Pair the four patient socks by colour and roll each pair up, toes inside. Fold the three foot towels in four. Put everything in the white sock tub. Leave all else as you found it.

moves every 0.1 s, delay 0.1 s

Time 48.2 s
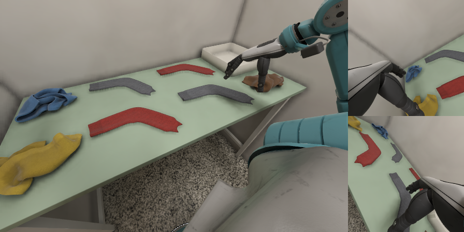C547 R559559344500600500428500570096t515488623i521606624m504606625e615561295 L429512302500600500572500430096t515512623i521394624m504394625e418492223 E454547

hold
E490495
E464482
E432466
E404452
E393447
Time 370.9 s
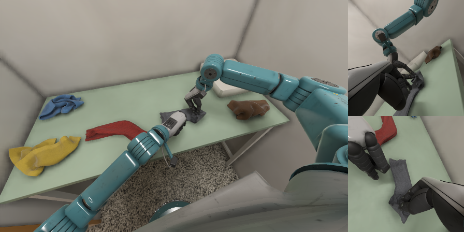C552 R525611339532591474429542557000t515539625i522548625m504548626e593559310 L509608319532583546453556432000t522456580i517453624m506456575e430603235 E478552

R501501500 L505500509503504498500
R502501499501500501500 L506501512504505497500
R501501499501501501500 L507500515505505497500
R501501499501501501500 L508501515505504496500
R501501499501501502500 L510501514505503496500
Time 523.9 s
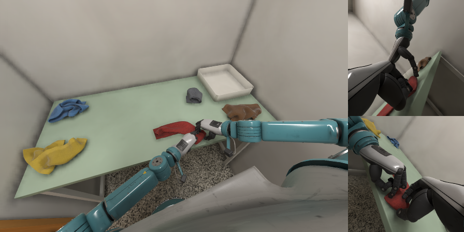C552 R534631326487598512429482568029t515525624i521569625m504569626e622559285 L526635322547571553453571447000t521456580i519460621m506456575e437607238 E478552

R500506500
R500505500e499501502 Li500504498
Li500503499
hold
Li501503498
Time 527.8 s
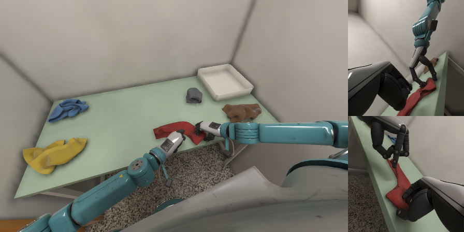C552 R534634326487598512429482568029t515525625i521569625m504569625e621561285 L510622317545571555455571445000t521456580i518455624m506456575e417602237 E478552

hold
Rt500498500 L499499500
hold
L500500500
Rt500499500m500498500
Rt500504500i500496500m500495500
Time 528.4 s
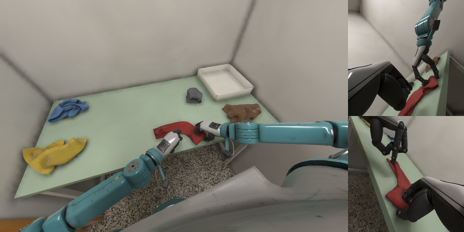C552 R534634326487598512429482568029t515525624i521569625m504569625e621561285 L507622316544571555456571445000t521456580i518455624m506456575e415602236 E478552

R500501500m500495500
Rt500505500i500496500m500494500
R500502501t500504500i500495500m500494500
Rt500504500i500495500m500494500
R500501500t500504500i500495500m500494499
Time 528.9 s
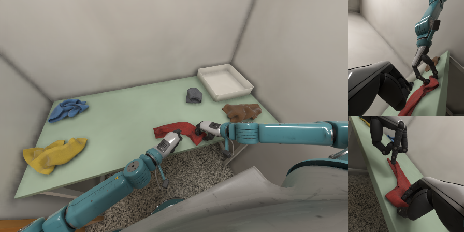C552 R534634327487598512429482568017t515530624i521564625m504561626e621562285 L507622316544571555456571444000t521456580i518455624m506456575e415602236 E478552

Rt500504500i500495500m500494499
Rt500504500i500495500m500494500
Rt500505500i500494500m500495500
Rt500505500i500493500m500494500
Rt500506499i500493499m500493499
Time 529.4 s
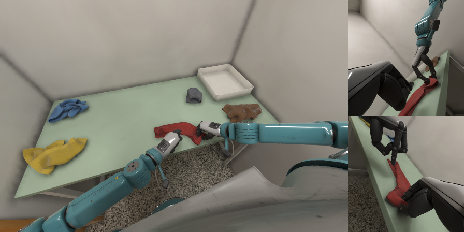C552 R534634327487598513429482568007t515534625i521558626m504555626e621562285 L507622316544571555456571444000t521456580i518455624m506456575e415602236 E478552

Rt500508499i500491498m500493499
Rt500506498i500495498m500497498
Rt501514496i499490497m501495497
Rt502522493i499486495m501492496
Rt502525491i498483494m501490496
Ri498484493
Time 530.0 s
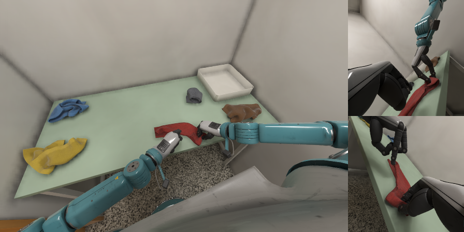C552 R534634327487598513429482568002t515535625i522553626m504552626e621561285 L507622316544571555456571444000t521456580i518455624m506456575e415602236 E478552

R501502500
Ri500484493m501490495
hold
hold
Ri496485494
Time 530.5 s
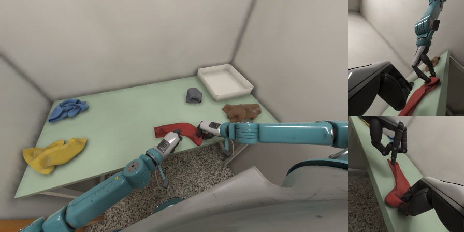C552 R534634327487598513429482568002t515535626i523552626m504552627e621561285 L507622316544571555456571445000t521456580i518455624m506456575e415602236 E478552

Ri496486494
R501502499
Ri499485493
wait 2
Ri497485494
hold
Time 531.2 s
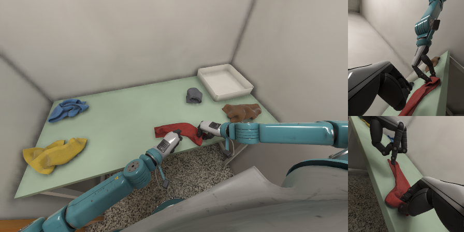C552 R534634326487598513429482568002t515535626i522552626m504551627e621561285 L507622316544571555456571445000t521456580i518455624m506456575e415602236 E478552

hold
hold
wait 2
R500499501499500498500
R500498502497500497500
R499496503494501495500
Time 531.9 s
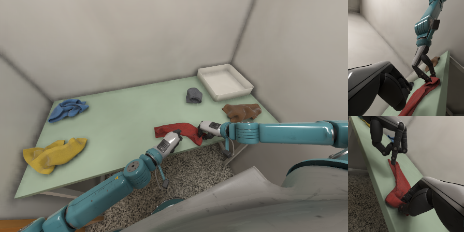C552 R534633326488599512429483568002t514535626i520552626m504551627e621561285 L507622316544571555456571445000t521456580i518455624m506456575e415602236 E478552

R498493503493501493500t503526490
R496491503492500491500
R496491503491500490500
R495492504490500490500
R495493505490500490500
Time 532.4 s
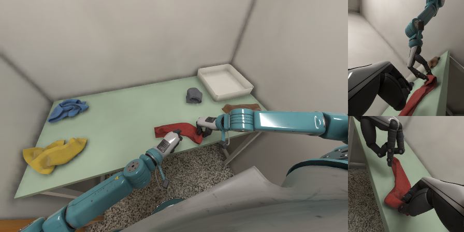C552 R533630327501600499429502570001t514535626i520552626m504551626e618563291 L507622316544571555456571444000t521456580i518455624m506456575e415602236 E478552

R494493506490500490500
R493494506490500490500
R493496506490500490500
R493497507491500490500
R492498508491500490500
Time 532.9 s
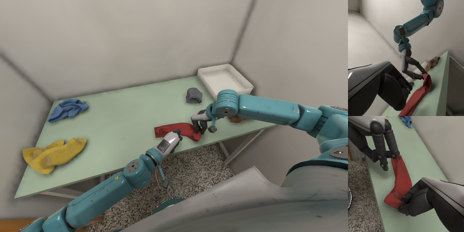C552 R531627329519596481431527567001t514535626i520552626m504551626e608570299 L507622316544571555456571444000t521456580i518455624m506456575e415602236 E478552

R492498508491500491500
R492499507491500491500
R493500507492500492500
R494500505494500493500
R496500504496500495500
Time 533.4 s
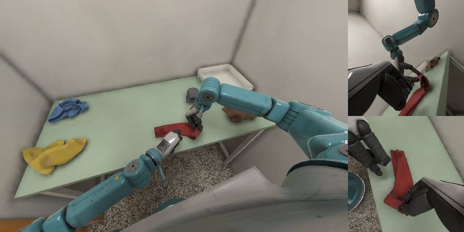C552 R527626333534588466437548561001t514535626i520552626m504551626e594576308 L507622316544571555456571444000t521456580i518455624m506456575e415602236 E478552

hold
hold
R500500500
hold
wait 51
R499500501498500498500
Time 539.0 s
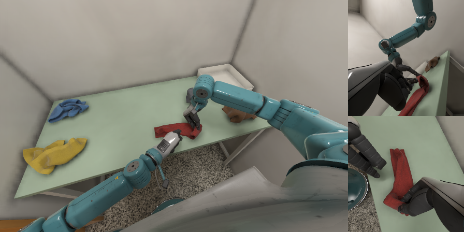C552 R526625334538585463439553559001t514535626i520552626m504551626e590576310 L507622316544571555456571444000t521456580i518455624m506456575e415602236 E478552

R497501503497500497500
R494501506495500495500
R492502507494500494500
R491503508494500493500
R491503508494500493500
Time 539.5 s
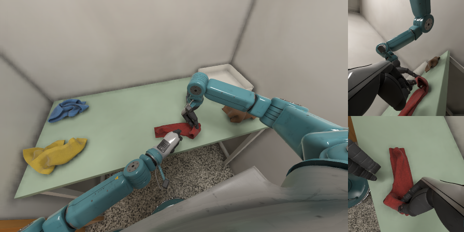C552 R525626336543579457443561555001t514535626i520552626m504551626e583577313 L507622316544571555456571444000t521456580i518455624m506456575e415602236 E478552

R492504508494499494500
R492505508495500495500
R492506507496500495500
R493505506497500496500
R495504504498500498500
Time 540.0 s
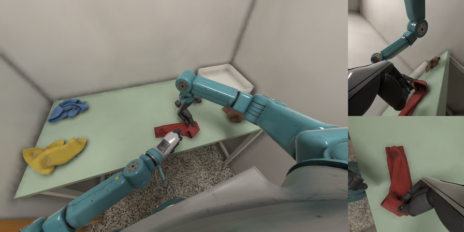C552 R521628339551569450450572548001t514535626i520551626m504550626e571577317 L507622316544571555456571444000t521456580i518455624m506456575e415602236 E478552

R497503503499500499500
hold
R500501501
hold
hold
hold
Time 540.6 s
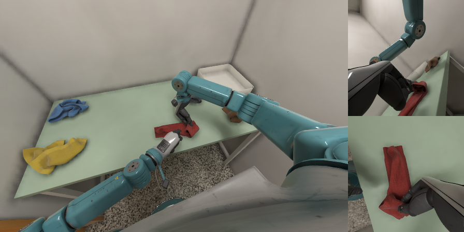C552 R519629341553567448452574547001t514535626i520551626m504550626e567577318 L507622316544571555456571444000t521456580i518455624m506456575e415602236 E478552

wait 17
R499500500500498500500
R497500500500496500500
R495500500500494500500
R494500500501492501500
R493499500501490501500
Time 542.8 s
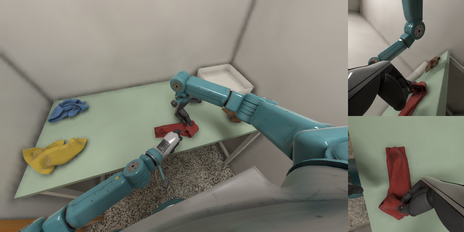C552 R518629341556567452449574544001t514535626i520551626m504550626e566577319 L507622316544571555456571444000t521456580i518455624m506456575e415602236 E478552

R492499499501489502500
R492500499502489502500
R493500498502489502500
R494500497501489503500
R494500497501489504500
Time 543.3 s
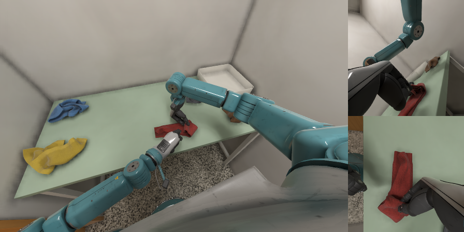C552 R514629341562571466438571534001t515535626i520552626m504550626e564577319 L507622316544571555456571444000t521456580i518455624m506456575e415602236 E478552

R494500496502489504500
R494500496502490504500
R495500497501491504500
R495501498501491505500
R496501497501493504500
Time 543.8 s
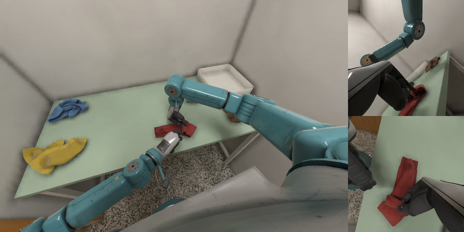C552 R511629340561576480428565524001t515535626i520552626m504550626e565577319 L507622316544571555456571444000t521456580i518455624m506456575e415602236 E478552

R498500498501496503500
R499500499
hold
hold
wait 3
R500499500499501498500
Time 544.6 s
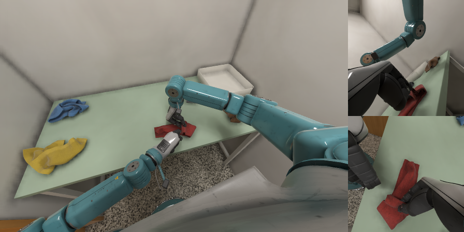C552 R510630339560579484424562521001t515535626i520552626m504550626e567578318 L507622316544571555456571444000t521456580i518455624m506456575e415602236 E478552

R501497500499502496500
R501496500498503494500
R502496500498504493500
R502496500497505491500
R502496499496504489500e484493505
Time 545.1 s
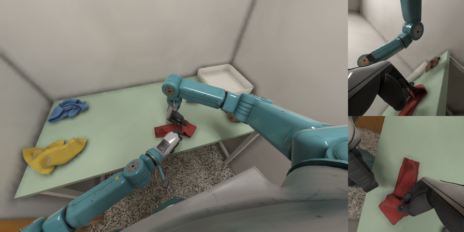C552 R511628339566572478431569523001t515535626i520552626m504550626e563577319 L507622316544571555456571444000t521456580i518455624m506456575e415602236 E478552

R502497499496503489500e484489507
R503498500496502489500e484488507
R503500500496501488500e482488507
R503501499496500488500e481489506
R501502500497500492500
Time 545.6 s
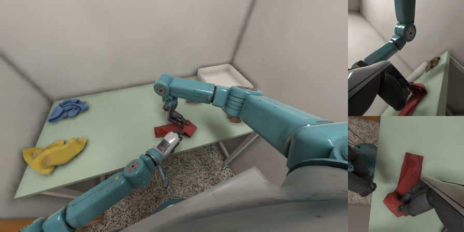C552 R513626338578555470448583519001t515535626i520552626m504550626e555572322 L507622316544571555456571444000t521456580i518455624m506456575e415602236 E478552

R499502501e492494502
R497504501501499501500e497494502
R495504502502499504500e501495502
R494504501502499505500
R495504501502499505500
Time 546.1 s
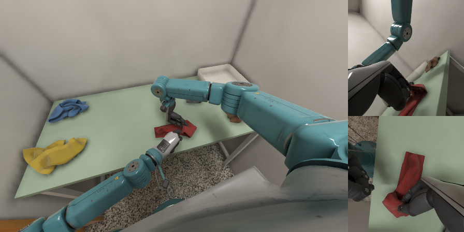C552 R512628339579554471449584518001t515535626i520552626m504550626e551569324 L507622316544571555456571445000t521456580i518455624m506456575e415602236 E478552

hold
R499501500500500501500
R500500500
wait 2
R501497500501502502500
R503495500501504504500
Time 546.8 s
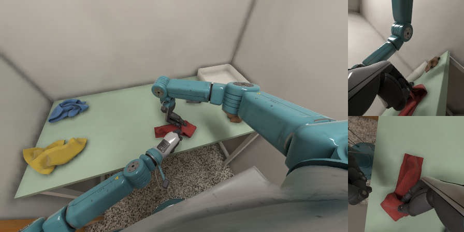C552 R511629339577557472446582519001t515535626i520552626m504550626e552569324 L507622316544571555456571444000t521456580i518455624m506456575e415602236 E478552

R506492501502506506500
R508491500503508507500
R511492500504510508500
R513495499504511507500
R515497499503512506500
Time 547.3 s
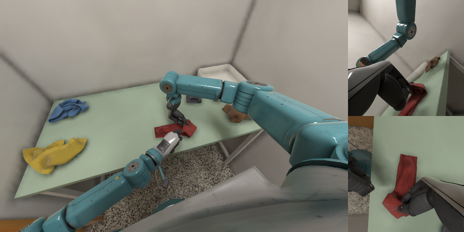C552 R514626339567566466441575530001t515535626i520552626m504550626e563568324 L507622316544571555456571445000t521456580i518455624m506456575e415602236 E478552

R517498498503512505500
R517498497503511505500
R516499496503510505500
R513500495503509504500
R511501493503507504500
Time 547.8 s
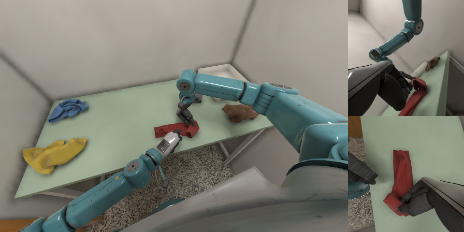C552 R521625337552575459441566546001t514535626i520552626m504550626e578568320 L507622316544571555456571445000t521456580i518455624m506456575e415602236 E478552

R508501494502505503500
R506501495502503502500
R503500498501502501500
R501500499
hold
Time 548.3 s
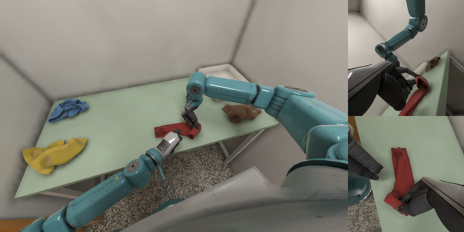C552 R525625334545579458442561554001t514535626i520552626m504550626e586568317 L507622316544571555456571445000t521456580i518455624m506456575e415602236 E478552

hold
R500501500498500498500
R499502501497499496500
R498503501495499494500
R497504502494499493500
